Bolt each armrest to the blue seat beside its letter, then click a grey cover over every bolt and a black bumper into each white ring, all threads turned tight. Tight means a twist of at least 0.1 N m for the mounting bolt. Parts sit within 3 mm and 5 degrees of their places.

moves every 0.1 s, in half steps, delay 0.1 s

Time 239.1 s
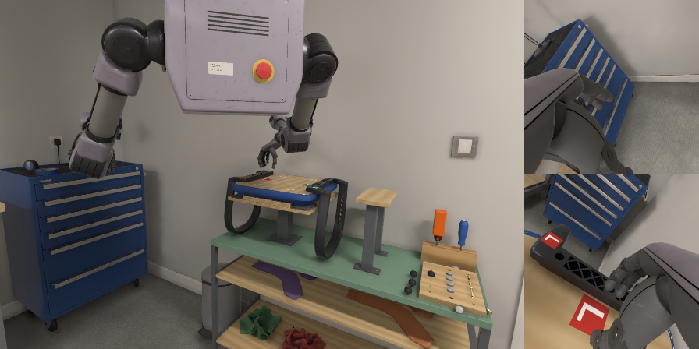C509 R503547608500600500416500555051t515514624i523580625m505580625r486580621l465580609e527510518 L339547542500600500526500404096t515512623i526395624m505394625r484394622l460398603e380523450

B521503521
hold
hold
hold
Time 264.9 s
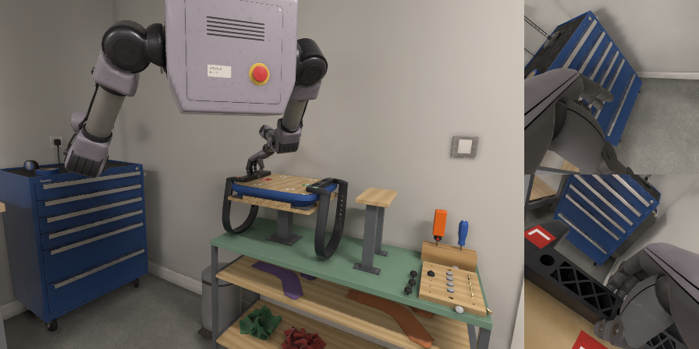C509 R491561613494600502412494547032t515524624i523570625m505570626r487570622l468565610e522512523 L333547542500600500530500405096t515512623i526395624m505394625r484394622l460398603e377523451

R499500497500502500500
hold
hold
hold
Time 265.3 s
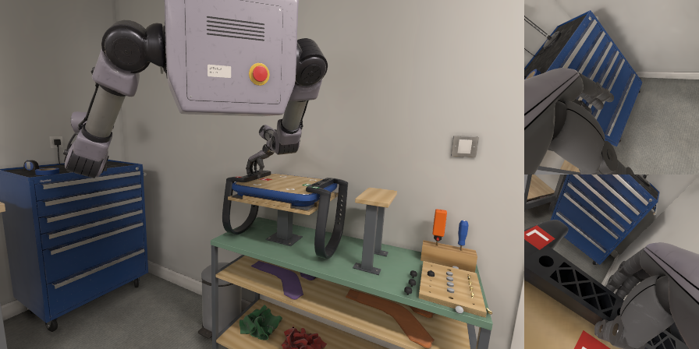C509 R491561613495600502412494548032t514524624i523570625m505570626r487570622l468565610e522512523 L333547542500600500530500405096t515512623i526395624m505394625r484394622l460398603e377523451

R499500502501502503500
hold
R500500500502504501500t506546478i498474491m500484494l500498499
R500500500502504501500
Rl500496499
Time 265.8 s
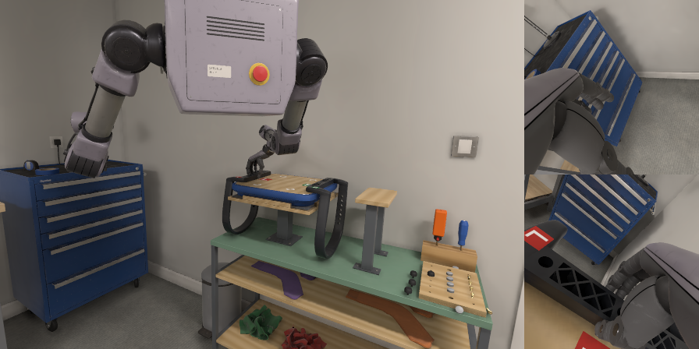C509 R491561613495600503413494549032t514524624i523570625m505570626r487570622l468565609e522513522 L333547542500600500530500405096t515512623i526395624m505394625r484394622l460398603e377523451

Rl500498500
hold
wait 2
R500496500500500500500
R499494502
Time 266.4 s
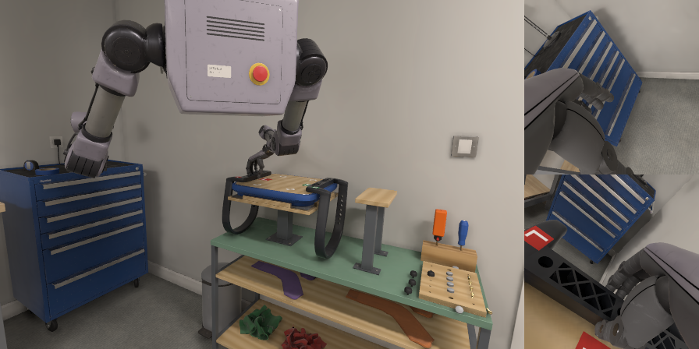C509 R491561613495600503413494550032t514524624i523570625m505570626r487571622l469562609e522513522 L333547542500600500530500405096t515512623i526395624m505394625r484394622l460398603e377523451

R499494502500500500500
hold
R499494502
R499494502
hold
Rt507546478r500491497
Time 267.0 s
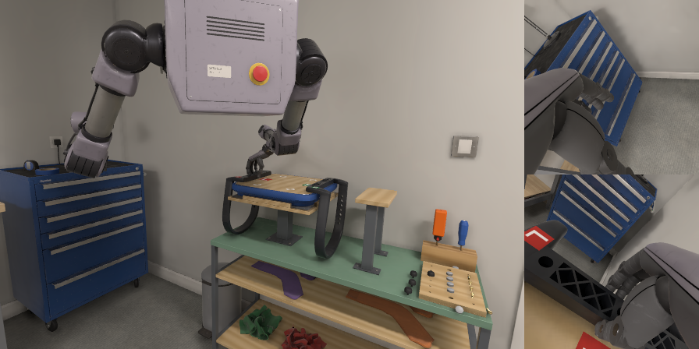C509 R491561613495600503413495550032t514524624i523570625m505570626r487570622l469562609e522513522 L333547542500600500530500405096t515512623i526395624m505394625r484394622l460398603e377523451

hold
hold
hold
R499496502501502503500
hold
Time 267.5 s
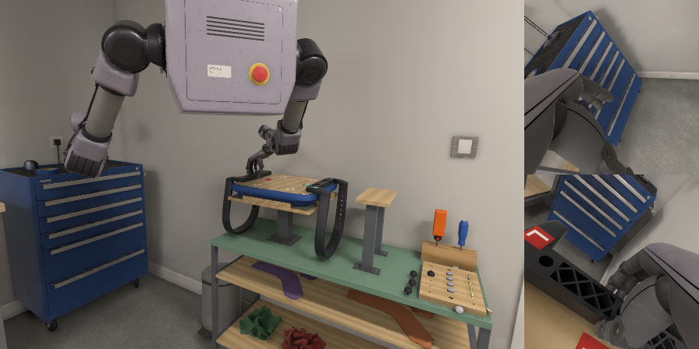C509 R491561613495600502413495550032t514524624i523570626m505570626r487570622l469562609e522513522 L333547542500600500530500405096t515512623i526395624m505394625r484394622l460398603e377523451

R502496501503502503500
hold
R501498503
R499498504
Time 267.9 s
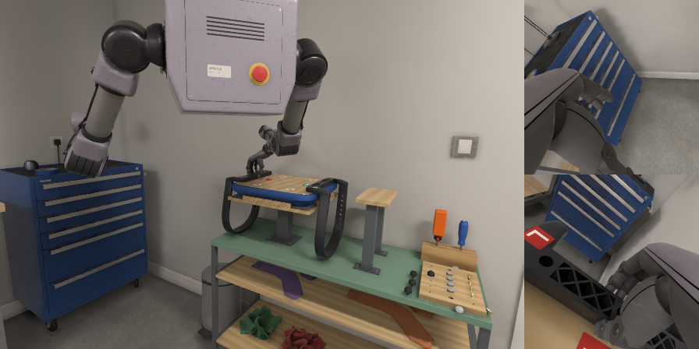C509 R491561613494600503414493551032t514524624i523570626m505570626r487570622l469562609e522513522 L333547542500600500530500405096t515512623i526395624m505394625r484394622l460398603e377523451

R499500502
hold
hold
hold
Rt504525492i499486496m500491497r500496499
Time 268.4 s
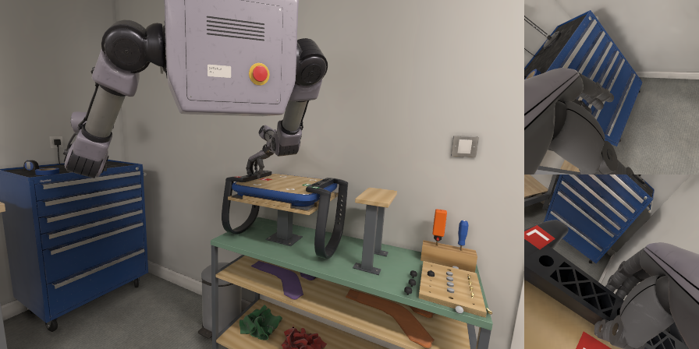C509 R491561613494600503414493551032t514524624i523570626m505570626r487570622l469562609e522513522 L333547542500600500530500405096t515512623i526395624m505394625r484394622l460398603e377523451

Rt500501500i500499500m500499500r500500501
Rt500499500i500501500m500501500r500501500l500501500
hold
Rt500501500i500501500m500501500r500501499l500502500
Rt500500499i500501500m500501500r500502500l500502500
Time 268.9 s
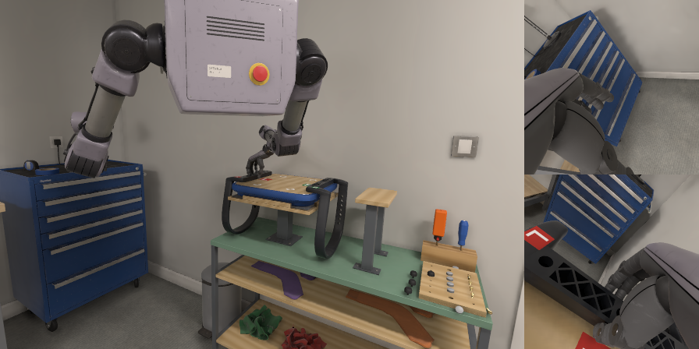C509 R491561613494600504414493551037t515521624i523572626m505572626r487572622l468564609e522514521 L333547542500600500530500405096t515512623i526395624m505394625r484394622l460398603e377523451

Rt500497500i500505500m500505500r500505500l499505500
Rt500493499i501507499m500507499r499507500l498511500
Rt500492500i501508500m500508499r499507499l497513500
Rt500496500i500504500m500504499l498510500
Ri500501500m500501500r500501500
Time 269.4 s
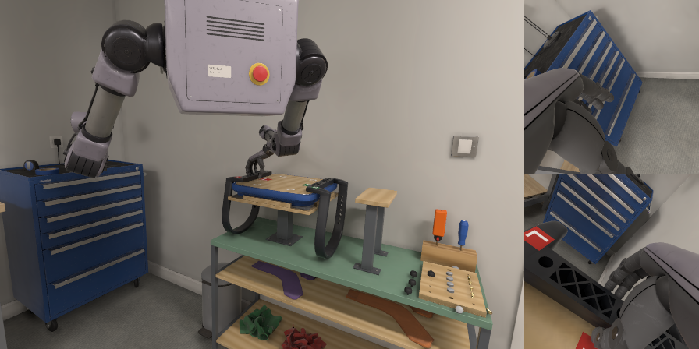C509 R491561613494600504414493551051t514514624i523580625m505580625r486579622l466576609e522514521 L333547542500600500530500405096t515512623i526395624m505394625r484394622l460398603e377523451

Ri500498500m500499500
Rt501501500r500499500l500501500
Rm500499500
hold
R500498500
R500494500
R500488500
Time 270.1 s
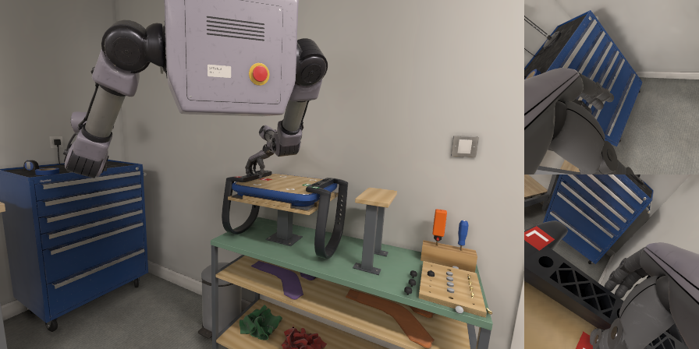C509 R491560613494600504414493551050t515514624i523579626m505579625r486579621l465579609e522514521 L333547542500600500530500405096t515512623i526395624m505394625r484394622l460398603e377523451

R500474500
R500454500
R500452500
R500474500
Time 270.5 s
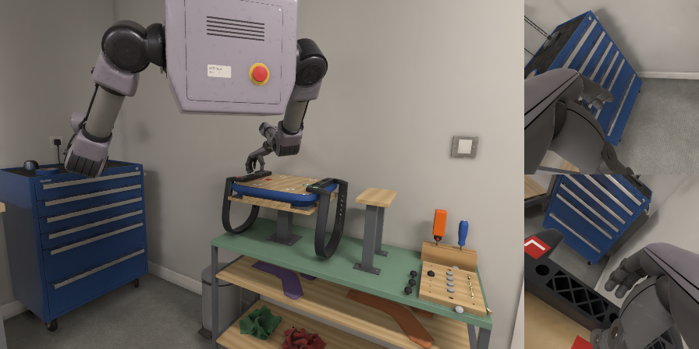C509 R491553613494600504414492551050t515514624i523579626m505579625r486579621l465579609e523513522 L333547542500600500530500405096t515512623i526395624m505394625r484394622l460398603e377523451

hold
hold
hold
hold
R499510502498500499500t500500501i500501500m500501500r500501500l500501500
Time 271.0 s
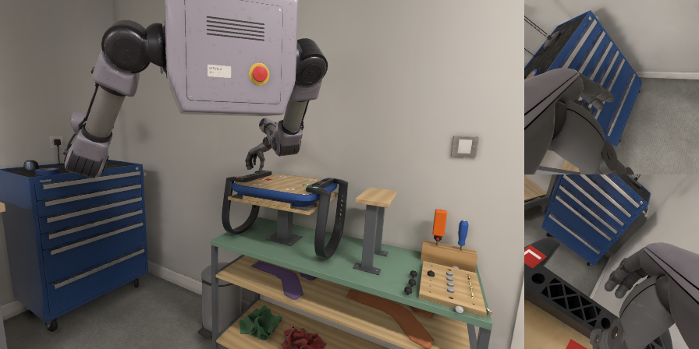C509 R491552613494600504414493551050t515514624i523579626m505579625r486579621l465579609e523513522 L333547542500600500530500405096t515512623i526395624m505394625r484394622l460398603e377523451

R499520504
R497530503499500497500
R498536499
R500534500
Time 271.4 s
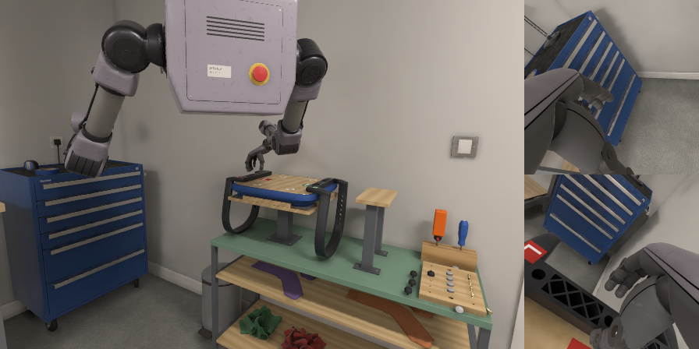C509 R490556614495600503414494551051t515514625i523579626m505580625r486580621l465580609e521512522 L333547542500600500530500405096t515512623i526395624m505394625r484394622l460398603e377523451

R502526501
hold
R500504500
hold
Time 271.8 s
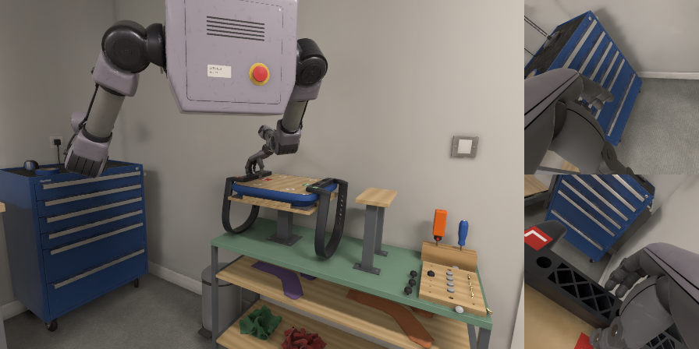C509 R491561614495600503414494551051t515514625i523580626m505580625r486580621l465580609e521512522 L333547542500600500530500405096t515512623i526395624m505394625r484394622l460398603e377523451

Rt500504500i500496500m500497500r500497500l501496500
Rt500507500i499493500m500493500r501493500l502493500
Rt500510500i499490500m500490500r501490500l502490500
Rt500511500i499489500m500489500r501489500l502490500
Rt500499500i499489500m500489500r501489500l502490500
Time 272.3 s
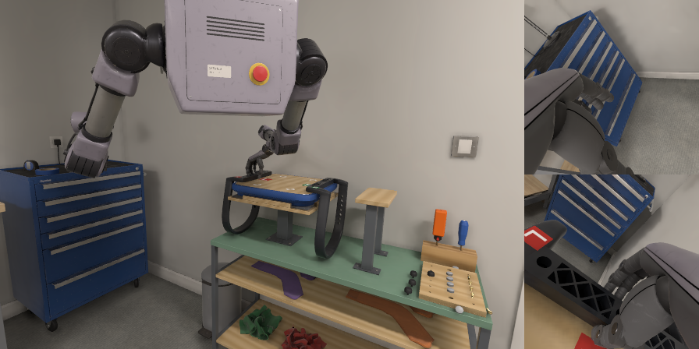C509 R491561614495600503414494551036t515521625i523572626m505572625r487572622l467571609e521512522 L333547542500600500530500405096t515512623i526395624m505394625r484394622l460398603e377523451

Rt501510497i500495498m500499499r500499500l501497500
Rt503532490i499489496m500497498r500497499
Rt506550478i499482492m500494496r500495499
Rt506549476i498476491m500489495r500494498
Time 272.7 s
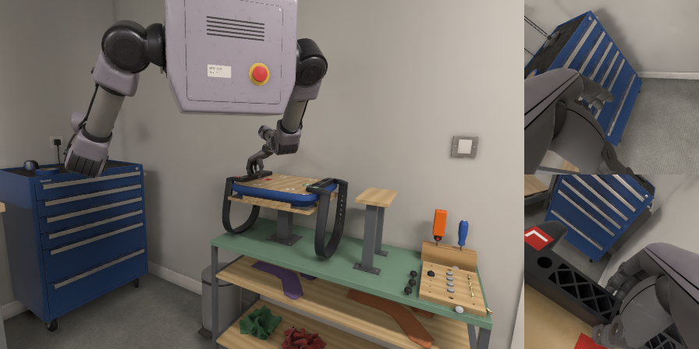C509 R491561614495600503414494551033t515522624i523570625m505570625r487569622l468566609e521512522 L333547542500600500530500405096t515512623i526395624m505394625r484394622l460398603e377523451

R498498499t506548477i498472490m500486495r501492498l500499500
R498494499m500485495l500498500
R500492500
R499492502
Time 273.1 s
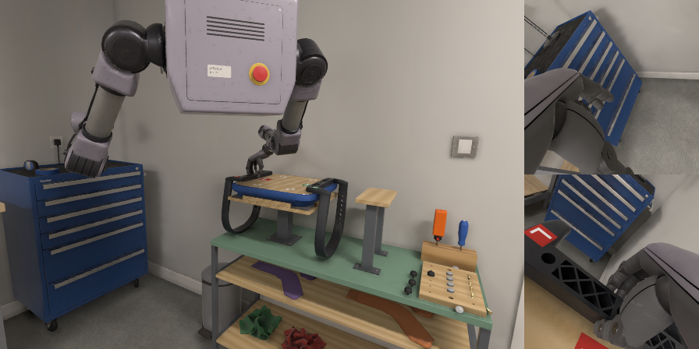C509 R491561613495600503414495551032t516524624i523571625m505570625r487570622l468565609e521513522 L333547542500600500530500405096t515512623i526395624m505394625r484394622l460398603e377523451

hold
hold
hold
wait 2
R499494502503498503500
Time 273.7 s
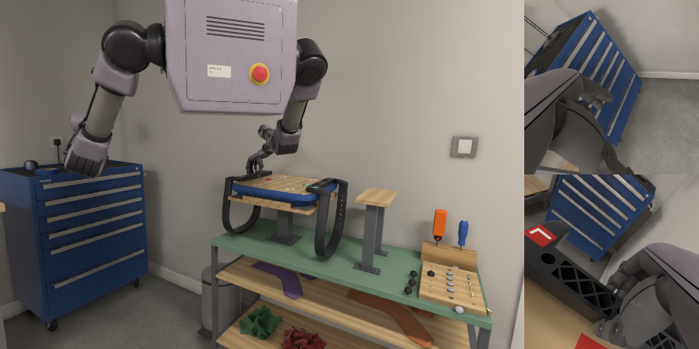C509 R491560613495600502414495551032t515524624i523571626m505570625r487570622l468565609e521512522 L333547542500600500530500405096t515512623i526395624m505394625r484394622l460398603e377523451

R500494500504498506500
R500496500504496506500
R500498500504496506500
R499498502
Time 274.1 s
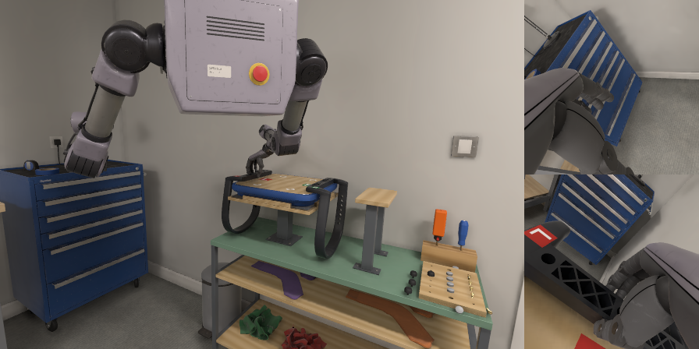C509 R490560613493600504413492549032t515524624i523571626m505570626r487570622l468565609e522513522 L333547542500600500530500405096t515512623i526395624m505394625r484394622l460398603e377523451

R499500502
R499500502501500503500
R499500502
hold
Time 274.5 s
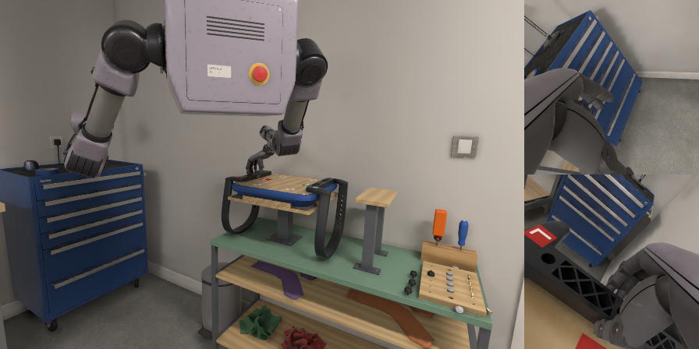C509 R490561613492600504413491548032t515524624i523571626m505570626r487570622l468565609e523513522 L333547542500600500530500405096t515512623i526395624m505394625r484394622l460398603e377523451

Rt505546477m500485494r501491497
R500498500
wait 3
R500498500501498503500
hold
hold
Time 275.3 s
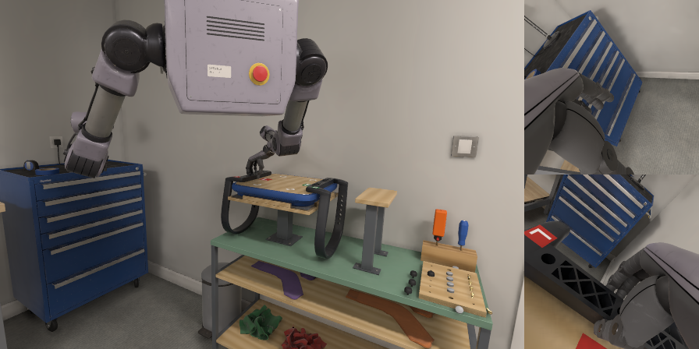C509 R490561613491599505413490548032t515524624i523571626m505570626r487570622l468565609e523513522 L333547542500600500530500405096t515512623i526395624m505394625r484394622l460398603e377523451

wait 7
Rt502525492i499485496m500492497r500495499
Rt501500500i500499500m500499500r500499500
Rt500499500i500501500m500501500r500501500l500501500
R500500500
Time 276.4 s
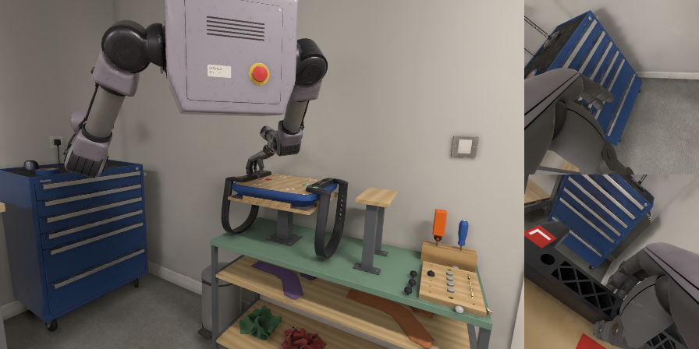C509 R490561613491599505413490548036t516521624i523572626m505571626r487570622l468565609e523513522 L333547542500600500530500405096t515512623i526395624m505394625r484394622l460398603e377523451

Rt500501500i500501500m500501500r500502500l500502500
Rt500501500i500501500m500501500l500502500
Rt500497500i500505500m500505500r500505500l499505500
Rt500493500i501507500m500508500r499507500l498511500
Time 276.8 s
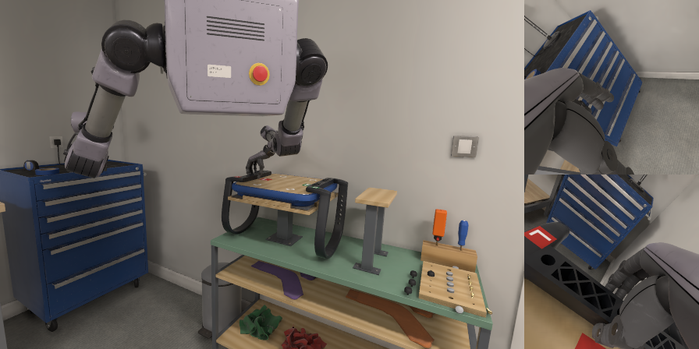C509 R490561613491599505413489548039t515520624i523574626m505573626r487573622l468568609e523513522 L333547542500600500530500405096t515512623i526395624m505394625r484394622l460398603e377523451

Rt500491499i501507499m500508499r499507499l498512500
Rt500495500i500503500m500504500r500504499
Rm500500499r500501500
Rt500501500i500499500m500498500
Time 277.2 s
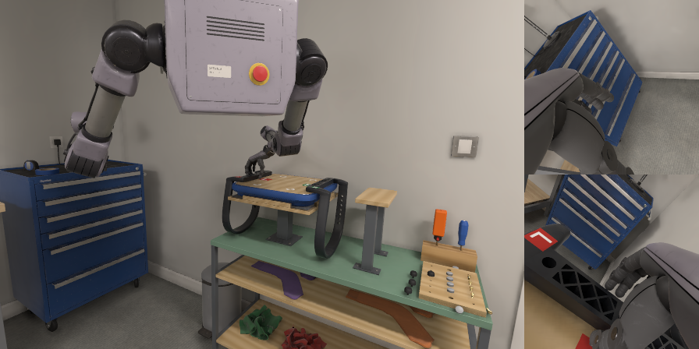C509 R490561613490599505413489548053t515513624i523580626m505580625r486580621l465579609e523513522 L333547542500600500530500405096t515512623i526395624m505394625r484394622l460398603e377523451

Rt500502500
Ri500499500
hold
Rt500502500
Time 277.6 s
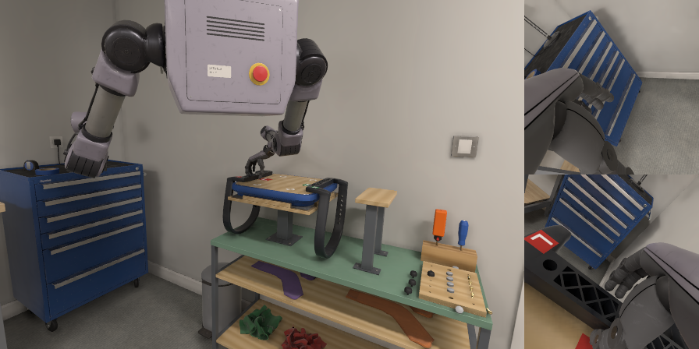C509 R490561613491599505413489548050t515514624i523579626m505579625r486579622l465579609e523513522 L333547542500600500530500405096t515512623i526395624m505394625r484394622l460398603e377523451

R498496499
R500488500
R500472500
R499452502
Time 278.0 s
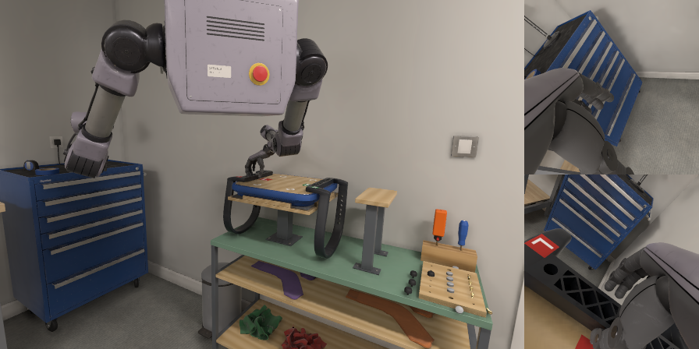C509 R490558613490599505413489548049t515515624i523579626m505579625r486579622l465579609e523514522 L333547542500600500530500405096t515512623i526395624m505394625r484394622l460398603e377523451

R500452500
R500472500t500499500
Rt500499500
hold
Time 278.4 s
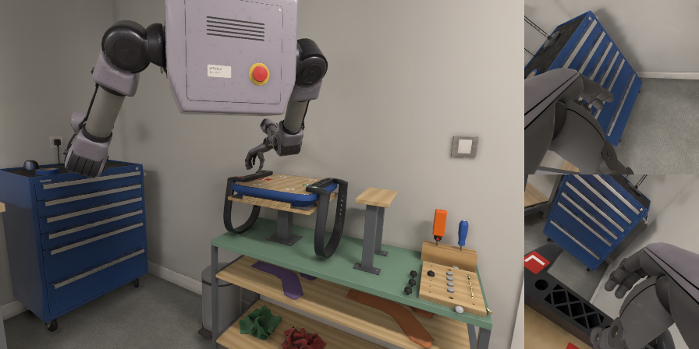C509 R490552613490599505413489548049t515515624i523579626m505579625r486579622l465579609e524513522 L333547542500600500530500405096t515512623i526395624m505394625r484394622l460398603e377523451

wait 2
Rt500497501i501504501m500496498r500499499
Rt500489501i501512501m500480488r501486494l501494500
Rt500480500i502520500m500467468r503466476l505474492
Rt500478498i502521498m500472459r502464457l508459471
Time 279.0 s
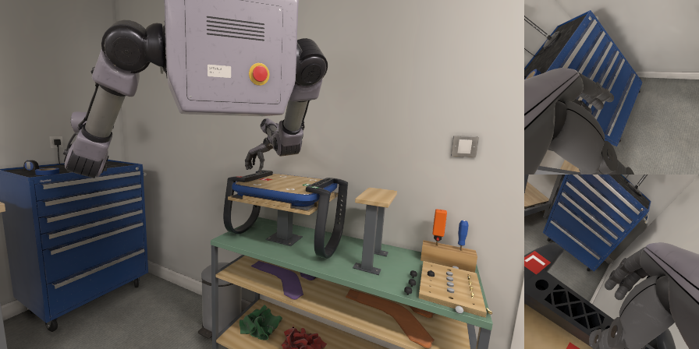C509 R490552613490599505413489548053t515508625i524587627m505565618r487570618l466576609e524513522 L333547542500600500530500405096t515512623i526395624m505394625r484394622l460398603e377523451

Rt500483498m500486467r501477456l506467455
Rm500499483l502486461
Rm500499492l500499479
Rm500499495r500500495
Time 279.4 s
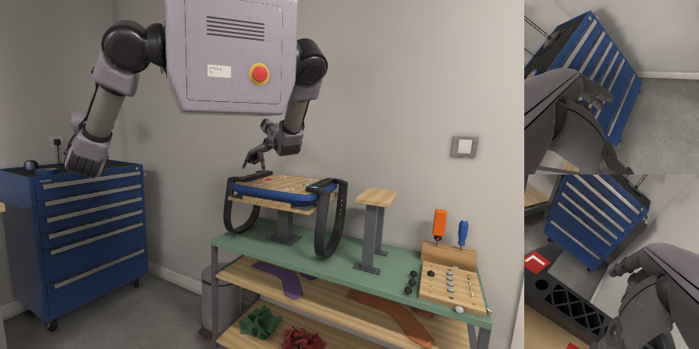C509 R490552613490599505413489548072t515488623i526605625m505545578r489539571l473537564e524513522 L333547542500600500530500405096t515512623i526395624m505394625r484394622l460398603e377523451

R503500499t500506501i500498500m500499497r500501496l500500498
R508500490503506499500t500509501i500495501l500500499
R515500478504512500500t500512501i499492501
R527500457507522498500t500511500i499491501
